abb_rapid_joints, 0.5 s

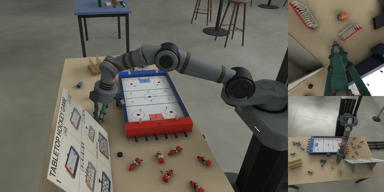R joints -1 22 66 49 -17 59 -39, 756 -214 17, 24 -12 -96, 5 -99 13, 22. Torso joints 705. Base. Camera 724 698 739, -17 -82 -55, -98 19 1
MoveAbsJ [-0.5,21.7,65.9,48.9,-17.5,58.5,-39.4], vmax, fine, tool0;
g_MoveTo 21.6;
Set_torso [704.6];
Set_base [0.0,0.0,0.0];

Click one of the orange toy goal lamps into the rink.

MoveAbsJ [-0.1,21.1,64.1,48.9,-18.1,60.6,-40.0], vmax, fine, tool0;
g_MoveTo 14.8;
